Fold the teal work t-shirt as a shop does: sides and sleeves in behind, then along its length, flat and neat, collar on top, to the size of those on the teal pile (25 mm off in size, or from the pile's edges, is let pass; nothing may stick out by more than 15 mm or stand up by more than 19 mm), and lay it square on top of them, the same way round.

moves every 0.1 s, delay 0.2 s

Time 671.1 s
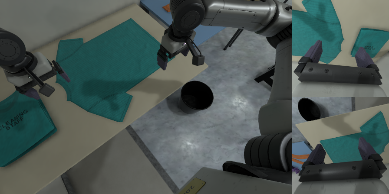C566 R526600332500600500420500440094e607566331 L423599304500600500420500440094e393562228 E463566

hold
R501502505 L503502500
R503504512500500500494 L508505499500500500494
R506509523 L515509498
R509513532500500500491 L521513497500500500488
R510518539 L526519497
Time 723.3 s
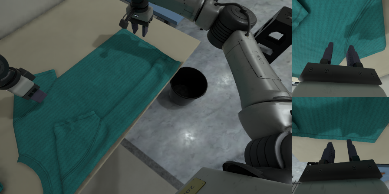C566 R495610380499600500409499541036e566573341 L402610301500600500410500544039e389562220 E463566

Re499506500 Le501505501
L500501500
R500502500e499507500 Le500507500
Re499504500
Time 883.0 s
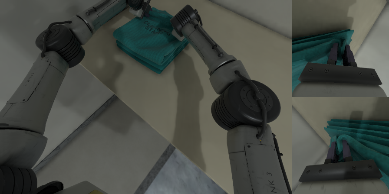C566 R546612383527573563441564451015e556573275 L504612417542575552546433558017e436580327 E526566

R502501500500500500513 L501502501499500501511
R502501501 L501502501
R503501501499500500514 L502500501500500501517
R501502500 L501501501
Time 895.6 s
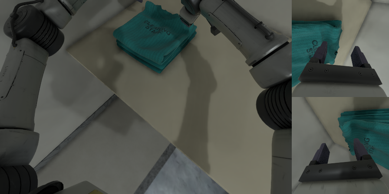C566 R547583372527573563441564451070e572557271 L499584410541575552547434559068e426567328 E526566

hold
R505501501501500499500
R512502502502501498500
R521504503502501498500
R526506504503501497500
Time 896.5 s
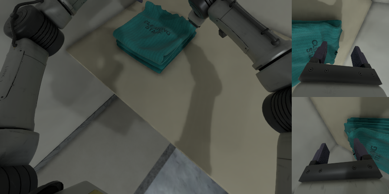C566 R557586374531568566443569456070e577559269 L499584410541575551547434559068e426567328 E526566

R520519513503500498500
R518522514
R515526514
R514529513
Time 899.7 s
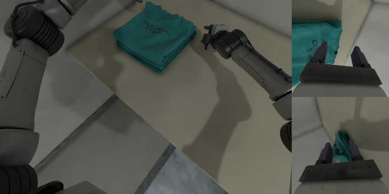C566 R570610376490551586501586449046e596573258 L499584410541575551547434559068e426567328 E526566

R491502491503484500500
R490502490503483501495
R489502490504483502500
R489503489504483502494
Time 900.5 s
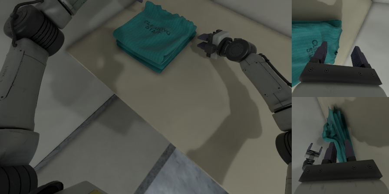C566 R562611368451543576522590463025e600587253 L499584410541575551547434559068e426567328 E526566

R492503493503490501500e496508500
R494502495501493500500
R497500498
R499500500500499500500
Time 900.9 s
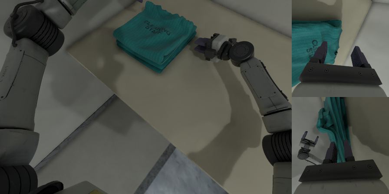C566 R558613364436538567526593473021e598595252 L499584410541575551547434559068e426567328 E526566

hold
hold
R500500499500501500500 L503500497499500501500
R499500498500502500500 L507501493497500502497
R499500496500504500500 L513502488496500504500
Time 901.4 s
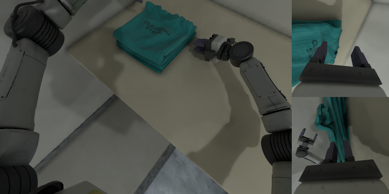C566 R557613363434538565527593474021e598595252 L499584410541575551547434559068e426567328 E526566

R498499494499506500500 L516502485494499505500
R499499493499507499500 L520502482493499506500
R498499493499508499500 L523503479492499506495
R498499493499508499500 L524504478491500506500
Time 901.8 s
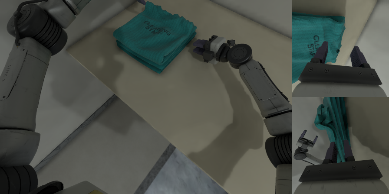C566 R557613362438538568525593472021e601594250 L503585406537580547550440563065e430566328 E526566

R497499492499508500500 L524503478491500506500
R497499492499508500500 L524502478492499507500
R497499492500508500500 L524502478492499507496
R499499493500508499500 L521503481492499506500
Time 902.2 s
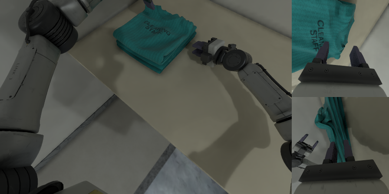C566 R556613359446540575523592468021e606588247 L513586397529588537554452570060e439564328 E526566

R498499493499506500500 L518503483493500505500
R497499494499504500500 L514502487495500504500
R498500496499503500500e502500498 L510501491496500503500
Re501501499 L505501495
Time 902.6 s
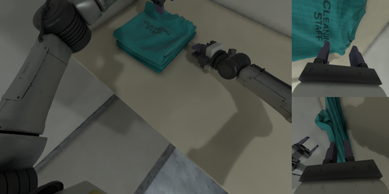C566 R555612356455540580520592465021e609575247 L522587389521594528557465575056e449562327 E526566

R500499500500501500500
R500500500
hold
hold
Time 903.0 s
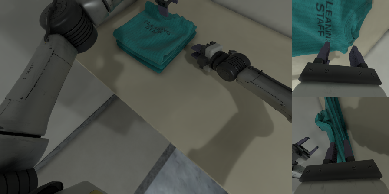C566 R554612355457541581519591464021e609575246 L525587386518595524558469576056e453561326 E526566

hold
R499500501 L498500501 B500500499
R497500502 L496500501500499500500 B500500498
R495500503500499500500 L494500501 B500500496
R493500503 L492500502500499500500e492498501 B500500494
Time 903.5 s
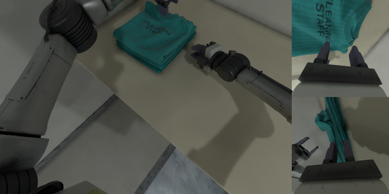C566 R554612355457541581519591464021e609576246 L524587387519595525558469576056e453561326 E526566

R491499504500498500500 L490500502500498500500e491498502 B500500492
R489500504 L487499503500498500500e488497502 B500500490
R487499506500497500500 L484500503500498500500e485500502 B500500488
R485501506 L482500503500497500500 B500500486
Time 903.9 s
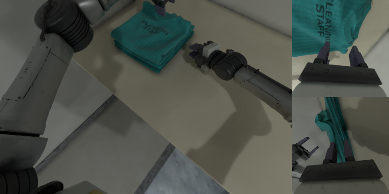C566 R552612356456541580520591464021e608575248 L521587387518595525556469577056e450561327 E526566

R483500507500497500500 L480501503500497500500 B500500485
R482501506500497500500 L479500503500497500500 B500500484
R480499508500496500500e486492512 L476500503500496500500 B500500483
R479500508500496500500e486500511 L475500503500496500500 B500500481
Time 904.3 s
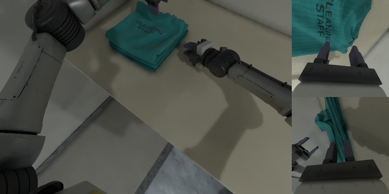C566 R545613359453541578521591465021e603573252 L514587389517595526553469579056e443561328 E526566

R477499508500496500500 L473500503500496500500 B500500480
R476500507500496500500 L472500503500496500500 B500500478
R474501507500496500500 L470501503500495500500 B500500478
R473500508500495500500 L469500502500495500500 B500500477
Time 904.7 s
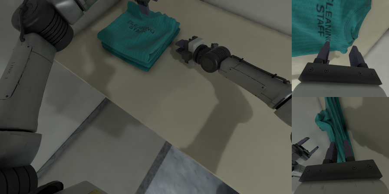C566 R537613362449541576523591466021e598573257 L504587390516595527549469582056e434562328 E526566

R472500508500495500500 L467500502500495500500 B500500476
R472500507500495500500 L466500501500495500500 B500500475
R471499506500495500500e479509512 L467500500499495500500 B500500475
R471501506500495500500e478509511 L467500500499495500500e474499495 B500500475
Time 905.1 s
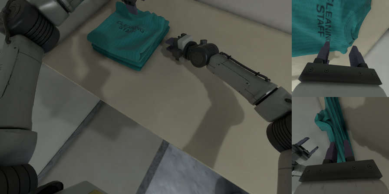C566 R526613365444541572525591468021e591580261 L491588391514595528543469585056e423563328 E526566

R470500506500495500500e478509509 L466500500500495500500 B500500475
R470500505500495500500e477508510 L465499499500495500500 B500500474
R470500505500495500500e476508509 L466501497500495500500 B500500474
R471499504500495500500e476507509 L467500497500495500500 B500500475
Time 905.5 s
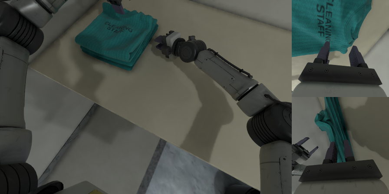C566 R514613368439541567528591470021e582583266 L477587391512595529536469588056e412563325 E526566

R471501503500495500500e476507508 L467500497500495500500 B500500475
R471500503500495501500e476505507 L467500497500495500500 B500500476
R471499503500496500500e475504507 L469500496500495500500 B500500476
R472500502500496500500e476504506 L470500495500496500500 B500500477
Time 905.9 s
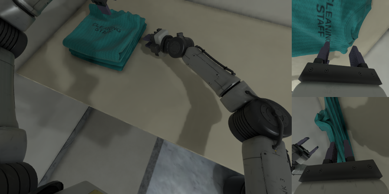C566 R501612370434541563530591472021e572586270 L463587390510595529530469590056e401564322 E526566

R474501501500496500500e477505505 L471500495500496500500 B500500478
R476500500500496500500e479504504 L472500495500496500500 B500500479
R476500500500496500500e479502504 L474500495500496500500 B500500480
R477500500500496500500e479501504 L476500495500496500500 B500500481
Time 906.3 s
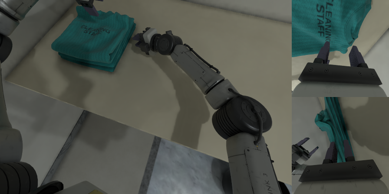C566 R490612371430541558531591474021e562588272 L450587388508595530524469592056e391565318 E526566

R479500500500496500500e480501502 L477500495500496500500 B500500482
R481500500500497500500e481501502 L479500495499497500500 B500500484
R483500500500497500500e483500501 L481500495499497500500 B500500486
R485500499 L484500496500498501500 B500500487
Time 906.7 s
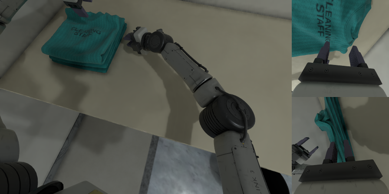C566 R480612370426541554533591476021e553589274 L440587386506595531519469593056e384565313 E526566

R487500499500498500500 L486500496500498501500 B500500489
R490500500501498500500 L488500497500498500500 B500500490
R491500499 L490500497 B500500492
R493500499500499500500 L493500498500499500500 B500500494
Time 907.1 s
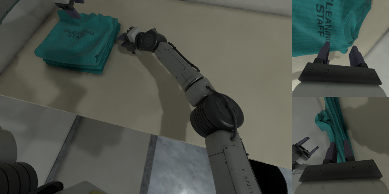C566 R474612370425541552533591477021e547589274 L433587384505595530516469594056e380565310 E526566

R495500500 L495500498500499500500 B500500496
hold
L499500500
R500500500
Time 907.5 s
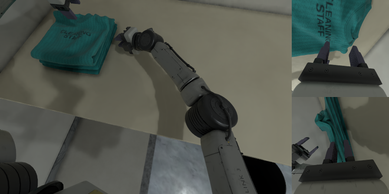C566 R471612370424541550534591478021e544589274 L430587383504595530514469594056e377565309 E526566

hold
hold
R500500500 E509496
E532484
E561468
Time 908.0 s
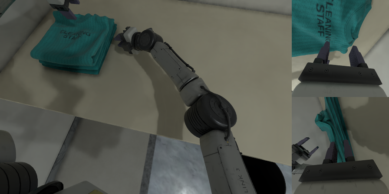C566 R471612370424541550534591478021e544589274 L429587383504595530514469594056e377565309 E526566

E582457
E582457
E561469
hold
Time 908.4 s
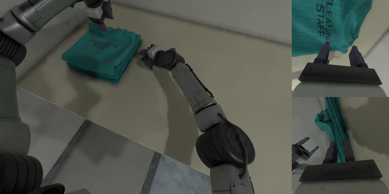C559 R503614371438541567528591470021e552591261 L466589394511595529536469588056e398567334 E539559

hold
hold
hold
hold
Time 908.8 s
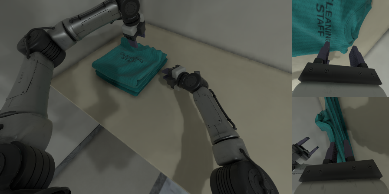C555 R525616368449541576522591466021e555592251 L492591396516595526549469581056e415569348 E549555

hold
L503501500499500501500
L507503501497500502500
L513505502495500502500
L517506502494500503500
L521508502493500505500
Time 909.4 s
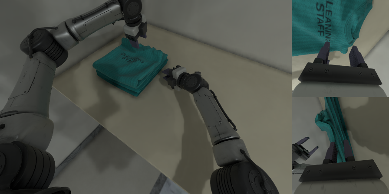C554 R526616368449541576522591466021e555593251 L494591396515596525550471582056e418569348 E549554

L524509502492500505500
L525509503491500505500
L525509503491500505500
L523509503493500505500
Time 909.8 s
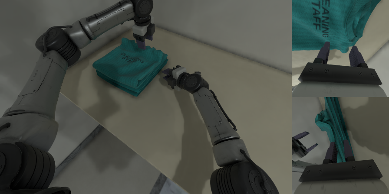C554 R526616368449541576522591466021e555593251 L502594397509598515551483584056e430569350 E549554

L519508502494500504500
L514505501495500503500
L510503501496500502500
L505502501
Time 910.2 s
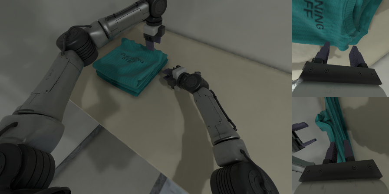C554 R526616368449541576522591466021e555593251 L512598398502600503552496585056e445569351 E549554

hold
hold
hold
L500502500
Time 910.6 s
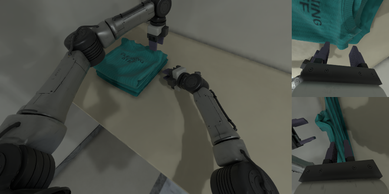C554 R526616368449541576522591466021e555593251 L514599399500600500552500585056e450568350 E549554

L501504501500500501500
L501507502
L501510502499500501500
L500513502
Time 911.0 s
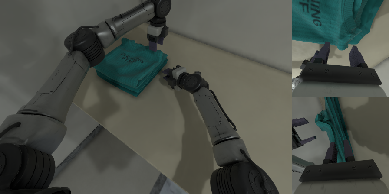C554 R526616368449541576522591466021e555593251 L514600399500600500552500585056e450569350 E549554

L500514501499500501500
L499514501
L500515501
L500515501
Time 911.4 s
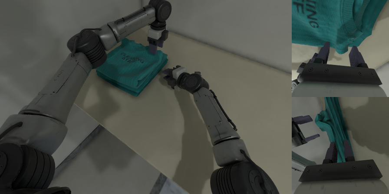C554 R526616368449541576522591466021e555593251 L515605400499600499552502585056e452571350 E549554

L500514500
L499514499
L499515499
L499513499
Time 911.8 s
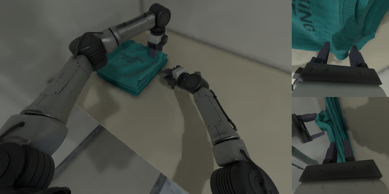C554 R526616368449541576522591466021e555593251 L515611400498600498552502585056e452574350 E549554

L500512499e498503500
L500509499e499499501
L500506499e498499500
Le499501500
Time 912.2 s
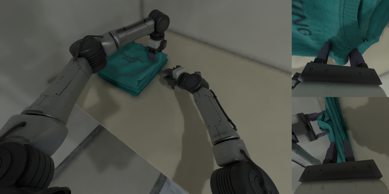C554 R526616368449541576522591466021e555593251 L514616399498600499552502585056e450576350 E549554

hold
hold
hold
hold
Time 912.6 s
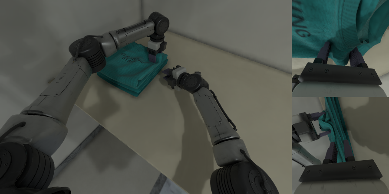C554 R526616368449541576522591466021e555593251 L514618399498600499552502585056e450576350 E549554

L500502500
L500503500
L500503499
L500503499
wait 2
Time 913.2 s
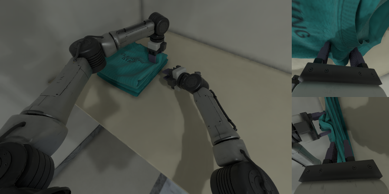C554 R526616368449541576522591466021e555593251 L514618399498600499552502585056e450576350 E549554

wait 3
L500502499499500500500
L500503499498500501500
L499503499497500502500
hold
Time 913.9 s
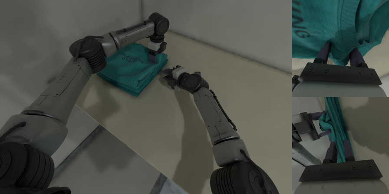C554 R526616368449541576522591466021e555593251 L514618399498600498552503585056e450576350 E549554

L500502499500500500504
L499503499
L499503499500500500508
L500503500
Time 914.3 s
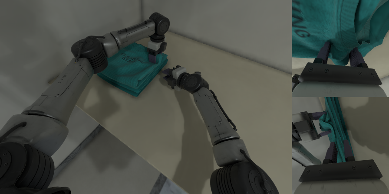C554 R526616368449540576522591466021e555593251 L514618399497600496552505585056e452576350 E549554

L501503501500500500512
L501503501
L501503501500500500504
L501503502
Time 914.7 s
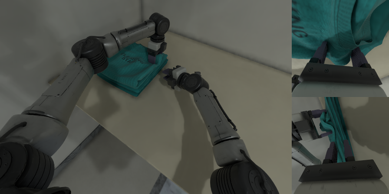C554 R526616368449541576522591466021e555593251 L514619400497600496552505585068e452576350 E549554

L501503502500500500504
L501502501
L501502501500500500505
L501503502
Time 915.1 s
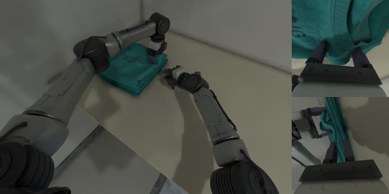C554 R526616368449541576522591466021e555593251 L515619400497600496552505585076e454576350 E549554

L501503502500500500504
L501502501
L501503501501500500504
L501503502
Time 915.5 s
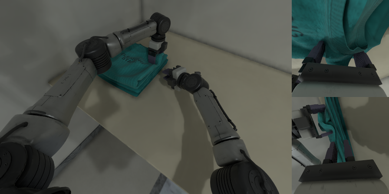C554 R526616368449541576522591466021e555593251 L515619401497600495552506585084e455576349 E549554

L501503502500500500504
L501503502
L501504501
L501503502
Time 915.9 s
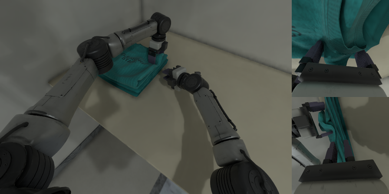C554 R526616368449541576522591466021e555593251 L516619402496600495552506585092e457576349 E549554

L501503502
hold
hold
hold
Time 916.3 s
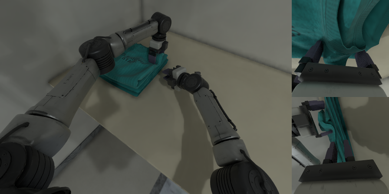C554 R526616368449541576522591466021e555593251 L516620403496600494552507585093e459576349 E549554

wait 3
L500498501
L501492501
L501486501
L500480500
L500477500
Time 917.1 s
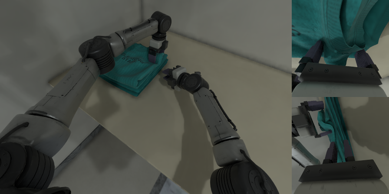C554 R526616368449541576522591466021e555593251 L516618403496600495552506585092e459576349 E549554

L499478500499500500484
L498483497498500501500
L496487494497500502466
L495494492496500503500
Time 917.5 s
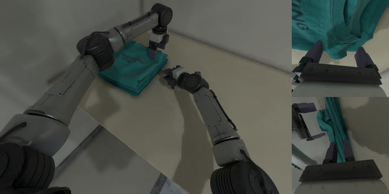C554 R526616368449541576522591466021e555593251 L516610403497600495552506585092e459572349 E549554

L494499492496499502500
L496508494497500501500
L498515497499500501486
L500522499
